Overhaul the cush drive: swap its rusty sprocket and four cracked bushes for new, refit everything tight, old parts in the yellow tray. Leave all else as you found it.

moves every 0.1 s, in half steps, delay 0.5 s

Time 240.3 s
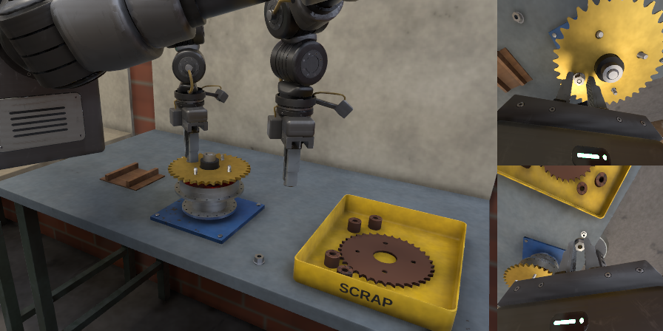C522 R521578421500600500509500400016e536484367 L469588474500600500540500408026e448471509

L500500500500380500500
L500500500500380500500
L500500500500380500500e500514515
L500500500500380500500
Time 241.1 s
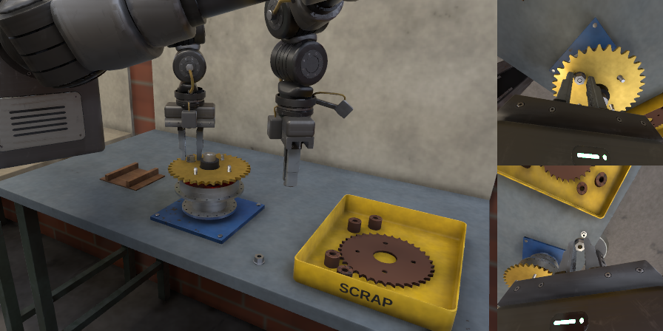C522 R521578421500600500509500400016e536484367 L469588474500600500599500515026e448476514

L498500499500380500500
L498500499500378500500e500514509
L500500500500378500500
L500500500502380501500
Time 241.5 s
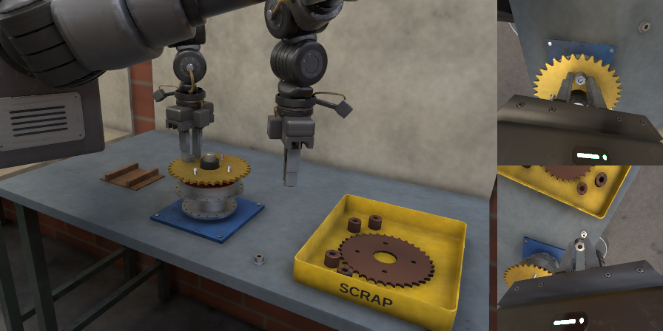C522 R521578421500600500509500400016e536484367 L469588474500600500551501586026e448479517

L500500500502378501500
L500500500500380500500e499510506
L500500500500380500500
L498500499500380500500
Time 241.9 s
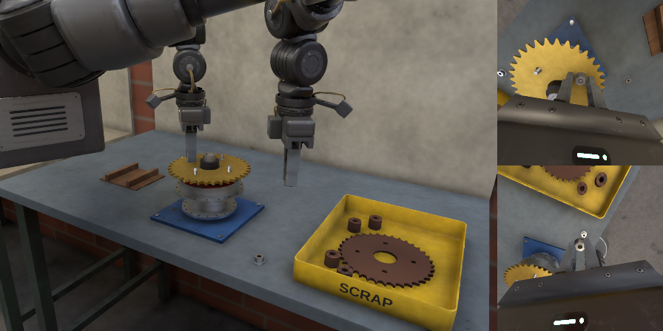C522 R521578421500600500509500400016e536484367 L469588474500600500468500595026e448482520

L498500499500378500500
L500500500500378500500e500516509
L500500500500378500500
L500500500500388500474
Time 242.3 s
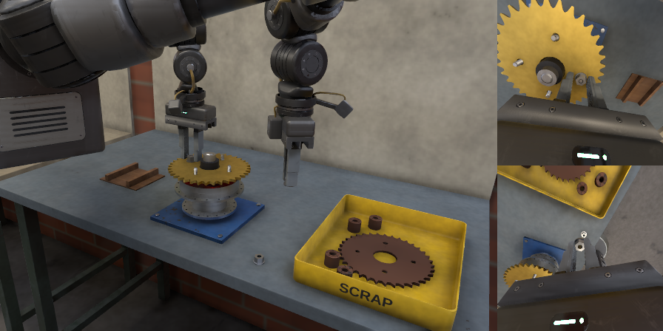C522 R521578421500600500509500400016e536484367 L469588474500600500407500537026e448485521

L498500499500428500500
L499500502500472500500
hold
L500500500
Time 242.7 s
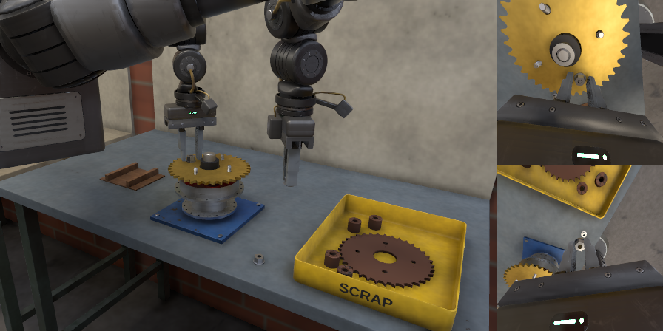C522 R521578421500600500509500400016e536484367 L469588474500600500412500452026e448489523

hold
hold
hold
L500500500500548500500e501488494
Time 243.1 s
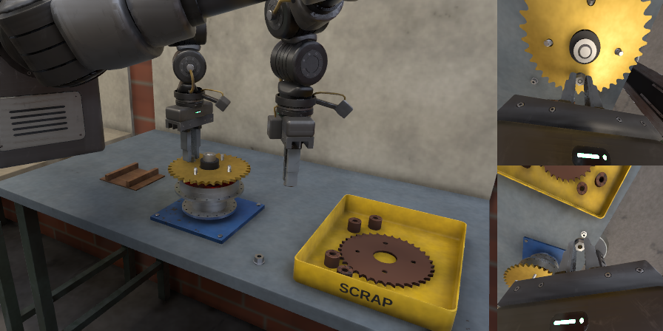C522 R521578421500600500509500400016e536484367 L469588474500600500441500419016e448491525

L500500500500598500500
L500500500500620500500
L500500500500620500500e500482489
L500500500500620500500
L500500500500622500500
L500500500500620500500e500482489
